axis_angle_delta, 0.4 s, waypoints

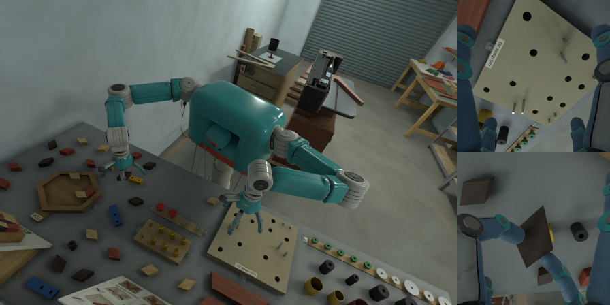R 482 -211 106, -1 0 -100, -64 -77 0, 27, tips 0 -21 111, 83 0 118, 0 20 111, -82 0 119. L 389 308 238, 0 0 -100, 0 -100 0, 126, tips 0 73 123, 73 0 123, 0 -73 123, -73 0 123. Base. Camera 833 408 893, -68 -33 -66, -57 80 19

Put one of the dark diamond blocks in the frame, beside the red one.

right position: 9.0 -7.7 -0.5; rotation: -0.02 -0.09 -1.00 5.7; gripper: 1.2; thumb: 0.0 1.1 -0.7; index: -0.5 0.0 0.2; middle: 0.0 -1.6 -1.0; ring: 0.5 0.0 0.2
left position: 0.0 0.0 0.0
base: 0.0 0.0 0.0
